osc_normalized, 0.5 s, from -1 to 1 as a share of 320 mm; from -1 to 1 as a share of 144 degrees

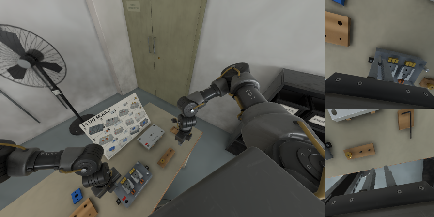R 381 -300 148, 0 0 -100, 42 -91 0, 25. L 351 131 92, 0 0 -100, 41 -91 0, 11. Base. Camera 124 -37 769, 64 -33 -69, -45 -89 0

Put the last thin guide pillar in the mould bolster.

[0.000, 0.000, 0.000, 0.000, 0.000, 0.000, 0.55, 0.000, 0.000, -0.033, 0.000, 0.000, 0.000, 1.00, 0.000, 0.000, 0.000]
